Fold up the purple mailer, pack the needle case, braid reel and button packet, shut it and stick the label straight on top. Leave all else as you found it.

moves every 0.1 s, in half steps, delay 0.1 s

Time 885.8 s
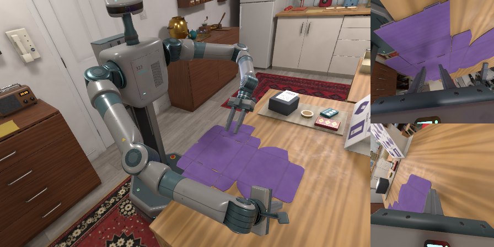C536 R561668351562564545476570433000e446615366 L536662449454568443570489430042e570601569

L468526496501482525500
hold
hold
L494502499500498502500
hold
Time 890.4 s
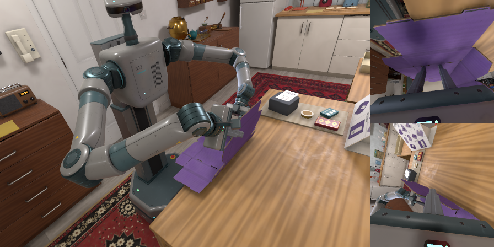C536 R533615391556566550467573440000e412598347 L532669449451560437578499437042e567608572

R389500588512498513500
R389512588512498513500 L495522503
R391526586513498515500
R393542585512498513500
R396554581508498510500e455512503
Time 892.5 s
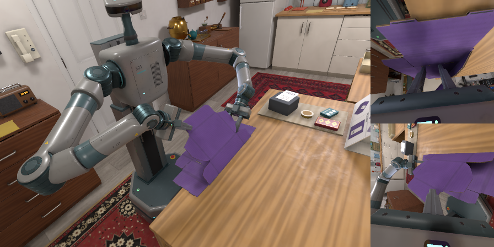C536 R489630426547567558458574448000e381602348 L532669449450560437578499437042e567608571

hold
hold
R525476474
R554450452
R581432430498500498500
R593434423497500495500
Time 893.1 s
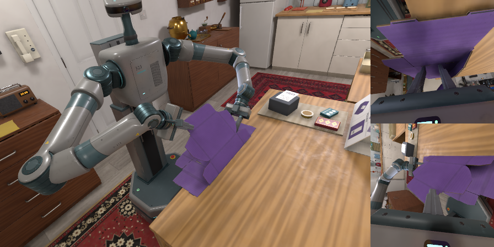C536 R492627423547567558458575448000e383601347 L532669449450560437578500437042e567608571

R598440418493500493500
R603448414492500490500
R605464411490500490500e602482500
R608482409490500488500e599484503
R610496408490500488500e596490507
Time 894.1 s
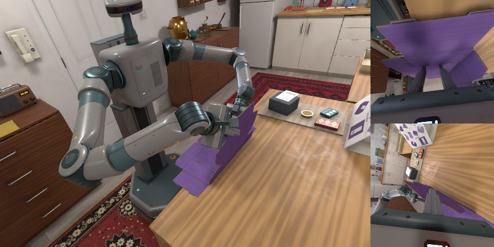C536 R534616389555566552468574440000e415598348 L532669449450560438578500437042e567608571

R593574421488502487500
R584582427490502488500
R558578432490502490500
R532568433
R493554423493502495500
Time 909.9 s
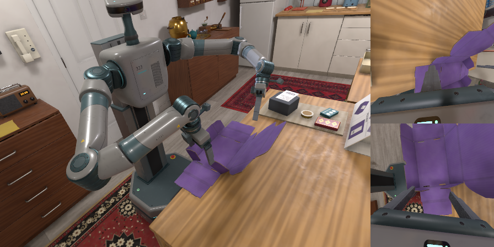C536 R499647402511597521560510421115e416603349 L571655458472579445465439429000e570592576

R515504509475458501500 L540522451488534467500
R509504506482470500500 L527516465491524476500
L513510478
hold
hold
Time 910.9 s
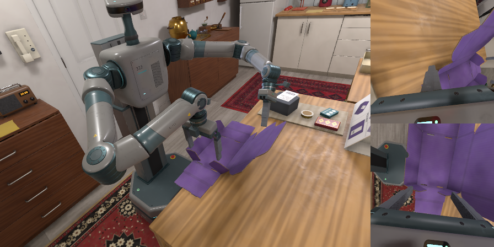C536 R502648404506599508578500437128e426601351 L578658450477580445439444444000e571595568

hold
R496502501
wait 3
R493514493
R490528488
R490538488
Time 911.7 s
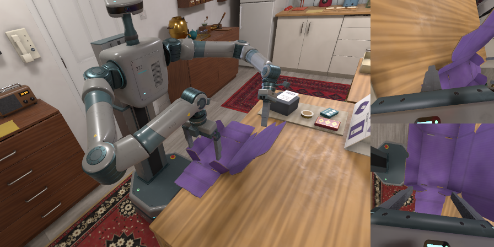C536 R502648404506599508578500437128e426601351 L578658450477580444439444444000e571595568

R491538492
R496530499
R497526504502498500481
R497526505
R499528506502500502474
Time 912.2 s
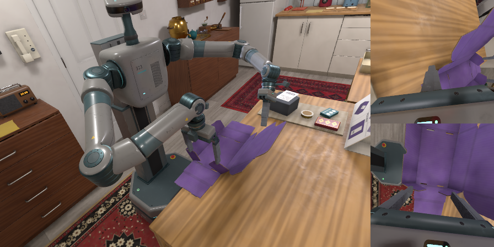C536 R501652403508599507578499437116e423603351 L578658450477580444439444444000e571595567

R498530508
R498530508502500502483
R498534508
R498534508502500502485
R498538508
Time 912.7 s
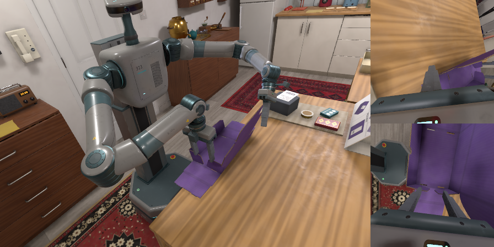C536 R501654403507599507578499437070e424604352 L578658450477580444439444444000e571595567

R498536508502500500487
R498536508
hold
R497526504
hold
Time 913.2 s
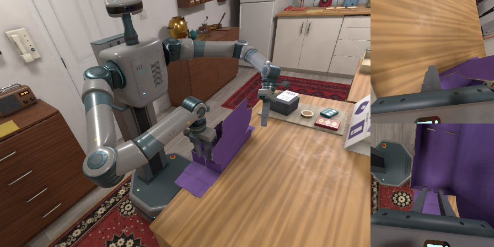C536 R501657404507599508578499437037e424606352 L578658450477580444439444444000e571595567

hold
hold
L465522481
L434540464
L419548457
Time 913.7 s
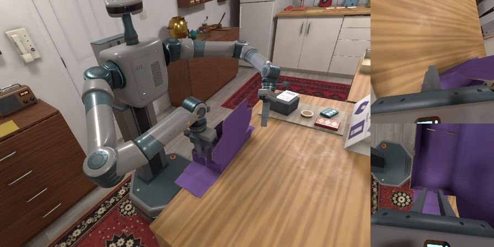C536 R502657404507599508578499437037e424606352 L578658450477580444439444444000e571595567

L425540465
L436524491e496508509
L442512517
L436502536
L425498538
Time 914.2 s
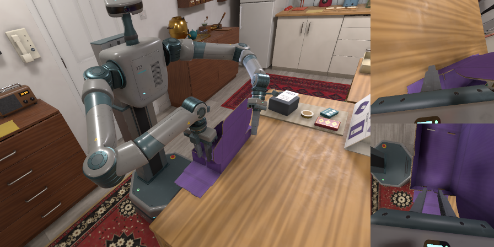C536 R502657404508599508578499437037e424606352 L564666445478580445439444444000e571599564

L411498525
L407498506
L406500481
L412500460
L425502438
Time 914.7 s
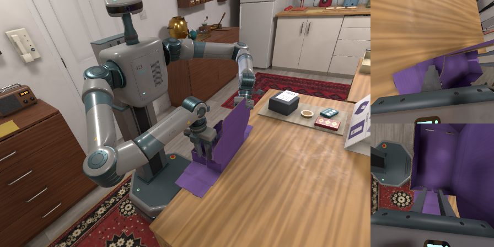C536 R502657405508599508578499438037e424606352 L548665449478580444439444444000e571599568

L442502423e507512432
L467504412
L489504410
L501504433
L502502468
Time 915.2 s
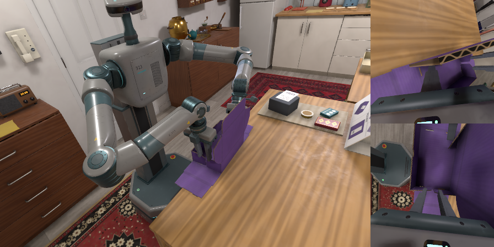C536 R502657405508599509578499437037e424606352 L538665437477580445439444444000e572602551

L500500522
L499498569
L518500595
L540500598
L555502582
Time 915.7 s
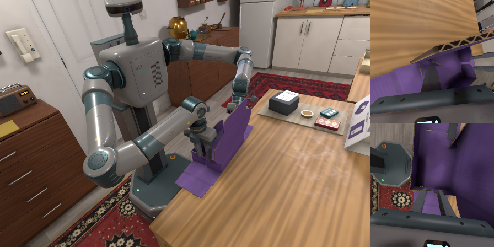C536 R502657405508599509578499437037e424606352 L539665439478580444439444444000e572602556

L556502568504500503500
L537502569509500508500
L517500581513500515500e485476577
L497500599518502522500e482474580
L482500611520502524500e479470587
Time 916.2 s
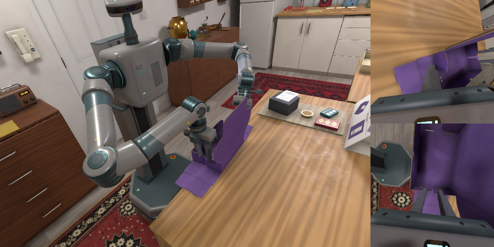C536 R502657405508599509578499437037e424606352 L548665455475581447441444442000e570598572

L462500607516502522500e474476591
L442498595513500515500e471484586
L425498579e470488580
L414500564
L420504543
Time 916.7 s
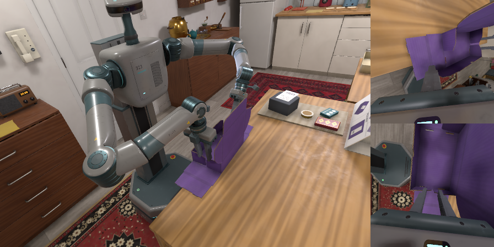C536 R502657405508599509578499437037e424606352 L541664475465582455448442437000e566594587

L431506517
L446508483
L456510457
L468508457
hold
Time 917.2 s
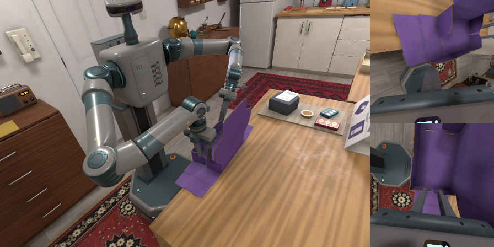C536 R502657405508599509578499437037e424606352 L528665478464582455449443436000e565595588

hold
hold
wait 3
L498504498
L499504496
hold
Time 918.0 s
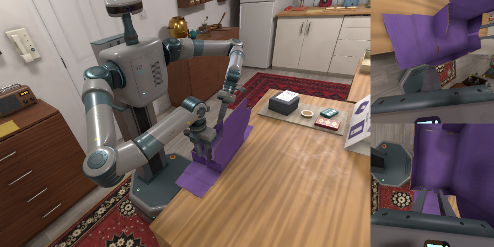C536 R502657405508599509578499437037e424606352 L526666475464582455449443436000e566597584

hold
hold
L520502482
L544502464
L556500444
L553500429
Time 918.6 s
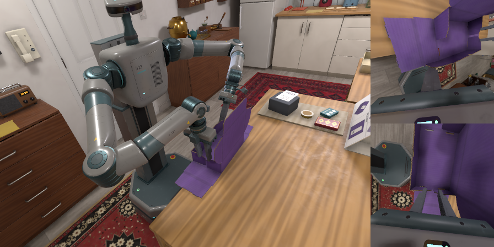C536 R502657405508599509578499437037e424606352 L529666473464582456449443436000e567597582

L534500419e517502444
L516500411
L493500411
L474500413
L452500423
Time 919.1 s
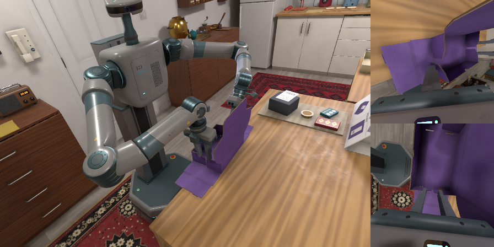C536 R502657405508599509578499437037e424606352 L536666458464582456449443436000e571598568

L435502436
L421502458
L415504475
L435502489
L466502495
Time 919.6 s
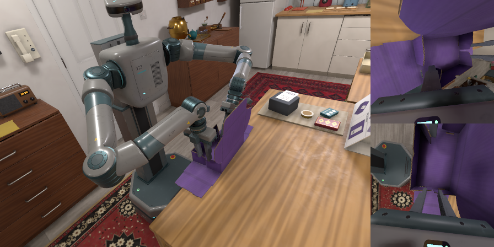C536 R502657405508599509578499437037e424606352 L525666446464582456448443436000e572601554

L522502502
L565502513
L588502540e495476585
L587500566e491472608
L575498592
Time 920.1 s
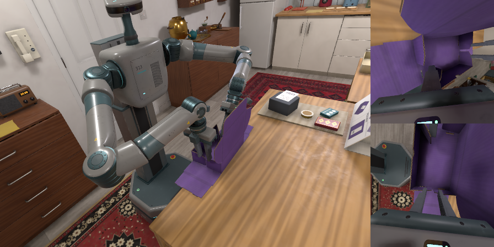C536 R502657405508599509578499437037e424606352 L528666448464582456449443436000e572601557

L566494607
L563490614
L563490614498500500500
L562496610490502498500
L558506607480502496500
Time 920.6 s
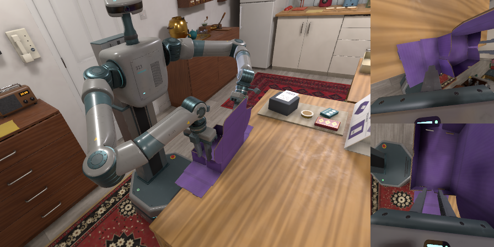C536 R502657405508599509578499437037e424606352 L543664468464582455449442436000e568595580

L551518600471504494500
L543528590465502493500
L531534569467502493500
L520538545473500495500
L504542513
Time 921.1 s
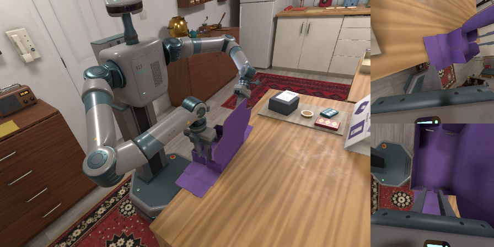C536 R502657405508599508578499437037e424606352 L553667488466573441446433449000e556592604

L489548484493500496500
L479556463e513526474
L474556454
L479542463500500500500
hold
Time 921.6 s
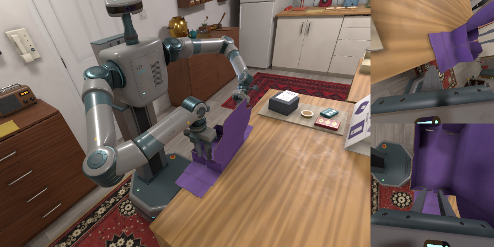C536 R502657405508599509578499437037e424606352 L552676486467569436444431454000e556596604

hold
L495504497
hold
hold
L482480496500498500500
L473458495502496500500
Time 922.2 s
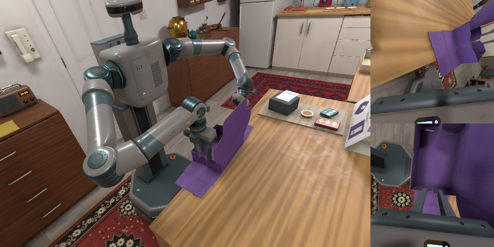C536 R502657405508599509578499437037e424606352 L551679484467569436444431454000e557598602

L474434487505496505500
L488424477510496512500
L499420463516498522500
L503420452521500527500
L494422448525500519500
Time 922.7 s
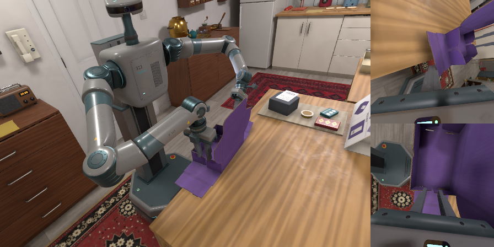C536 R502657405508599508578499437037e424606352 L548668482465570438449430450000e558594601

L482422446525500507500
L470426445526500493500e535468436
L464432444527500485500e538462424
L460440443533502478500e543454409
L458448445536500474510
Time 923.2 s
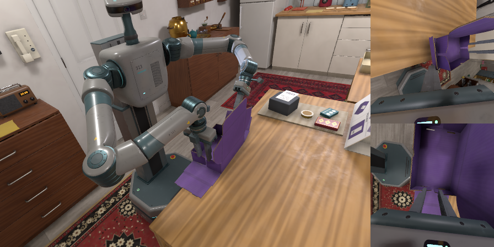C536 R501656405507599509578500437039e424606352 L546653472462578450452437438000e566590587

L460458447539500469507
L463468452539500467519
L463478452539500467500
L461486449539500467538
L461502449539500467500
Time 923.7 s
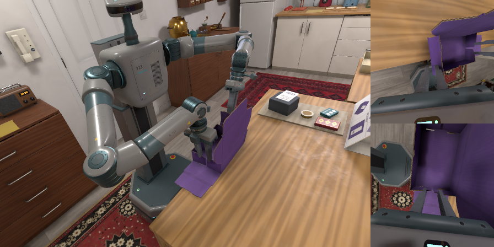C536 R502657405507599509578500437037e424606352 L538645463478594473443465426021e574580560

L463516452539500469520
L469538459534500474500
L474556466526500481508
L479572473515500487500
L482582478507500493489e494540470
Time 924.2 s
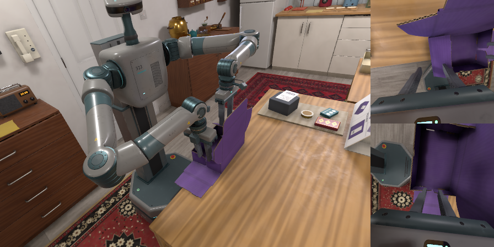C536 R502657405508599509578499437037e424606352 L532648454497600497439496421069e574574526

L483584482
L487580485500500500493
L490578490
L493572493500500500493
L498554502
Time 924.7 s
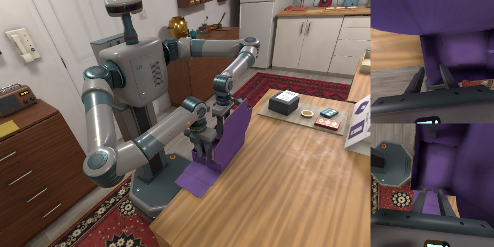C536 R502657405508599509578499437037e424606352 L529662450500600500439500421051e572583518

L504528509500500500487
L509508514500500500500
L510500512500500500490
L508498512502500500468
hold
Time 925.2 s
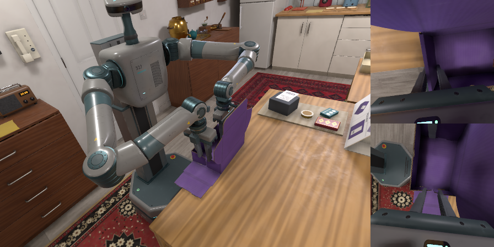C536 R502657405508599509578499437037e424606352 L530669451500600499439499421027e572587520

hold
hold
hold
hold
L498498498
L498496498
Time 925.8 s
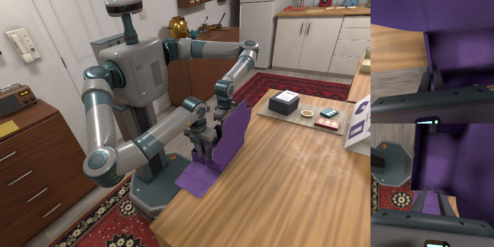C536 R502657405508599509578499437037e424606352 L531669453500600500439500421009e572586521

L498500498
L498506498
L498508498
hold
hold
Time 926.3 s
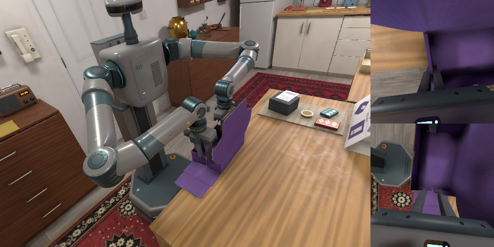C536 R502657405508599509578499437037e424606352 L531669453500600500439500421009e572586521

L498512498500498500504
L498518498
L498526498
L498536498
L498546498
L498550498
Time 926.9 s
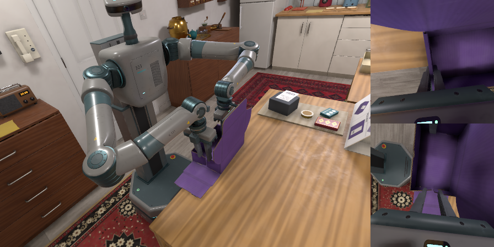C536 R502657405508599508578499437038e424606352 L531670453500600500439500421010e572587521

hold
L498538500
hold
L498534500
L498520500e504504519
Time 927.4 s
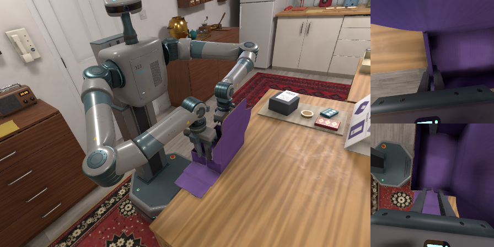C536 R502657405508599508578499437037e424606352 L531671453500600499439500421009e572588521

L498504500502498500517
L496498497
L492488490
L503456484500500500500
L516420481500502500500
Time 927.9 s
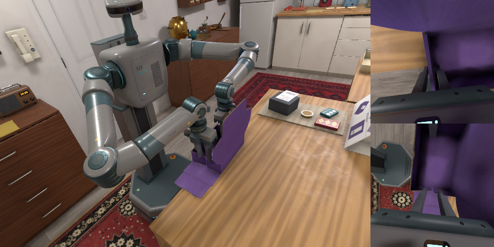C536 R502657405507599509578500437037e424607352 L531671453500600500439500421026e572587521

L525394474
L528388473
L515418474
L502456478500502500474e501470506
Re525502509 L495490485
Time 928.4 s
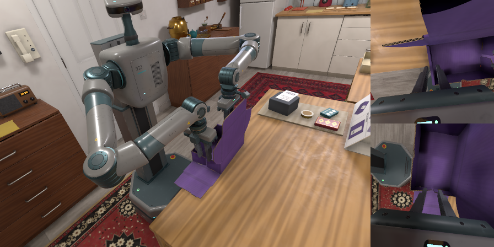C536 R502657405508599509578499437037e424606352 L535652448500600500438500421026e573576520

R492518498 L496508491
R492496498 L497520495
R489470496500502502497 L498532500
R482462490504510501500 L496538499
R474464485509522496492 L496536501
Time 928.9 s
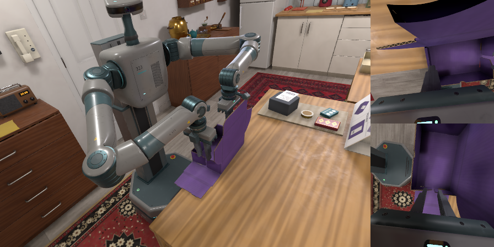C536 R501655404507599509577500437034e424605352 L535654446500600500438500422000e572576519

R465478481516532493500 L496530501
R462492474520540492493
R461498472522542492500 L498524502
R461500470522544492493 L498520502
R459500471522544492500 L498518502
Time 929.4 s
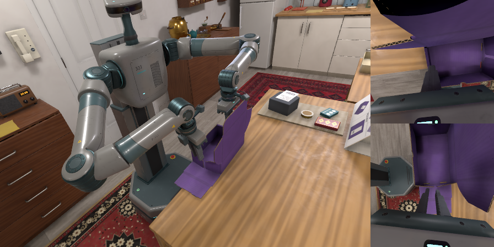C536 R495650400514597517561505421014e411604349 L535655446501600500438500422000e572577518

R459502471522544492495
R458504473522544492500
R458506473522544492493
R459508471522544492500
R459512471522544492500
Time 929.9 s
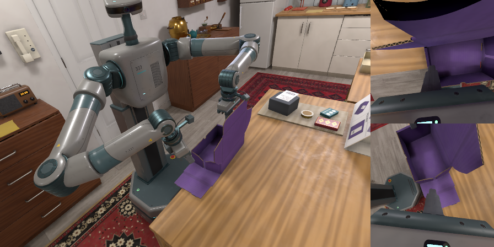C536 R487651395526593525535515407000e391605348 L535655446500600500438500422000e572577518

R457516471525542495500
R455522469529540498500
R453528468533538500500
R454532466535538501500
R454536466535536501500
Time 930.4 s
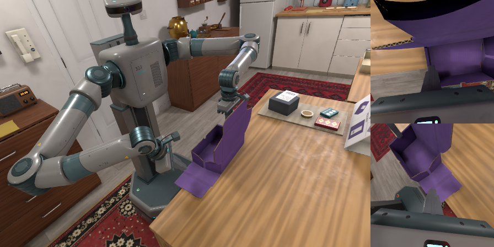C536 R478654389536587533508532406000e371604350 L535655446500600500438500422000e572577518

R454540466535536501500
R454542466535536501500
R453544468535536501500
R453544468535536501500
R453544468533536500500
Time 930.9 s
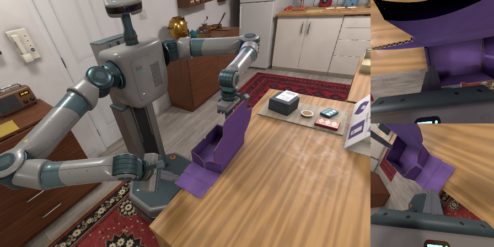C536 R470661383545578543485554417000e354601354 L535655446500600500438500422000e572577518

R461544472533536500500
R468546477531532500500
R489552492520524500500
R510556510
R529562526
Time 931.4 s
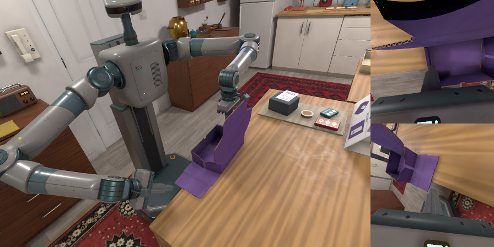C536 R464670379555570547469569434000e345599358 L535655446500600500438500422000e572577519

R537560532e544550492
R528546524
R516526513500500500500
hold
hold
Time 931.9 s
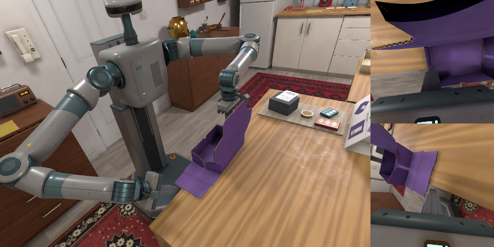C536 R469679384555569546468569435000e350606357 L535655446500600500438500422000e572577518

hold
hold
hold
R499504496
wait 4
R502476502
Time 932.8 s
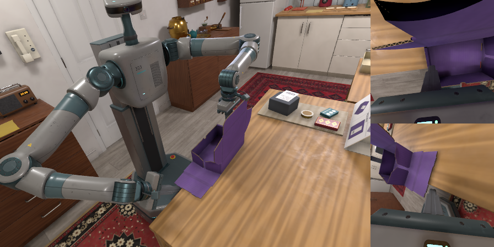C536 R470679383555569546468569435000e351607357 L535655446500600500438500422000e572577518

R507450507502500500500
R518428504507500507500
R526422501513498515500
R541422498518498524500
R547424501519500528500
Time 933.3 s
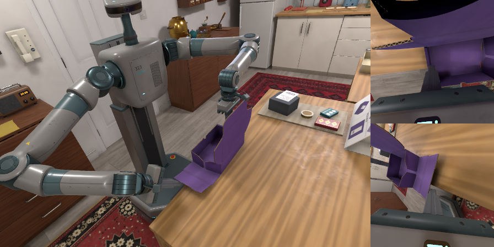C536 R473668384552570549465570438000e352604356 L535655446500600500438500422000e572577518

R548426514511500527500
R544428527500500522500
R542432537486500522500
R540438545477500524500
R540446547468500526500
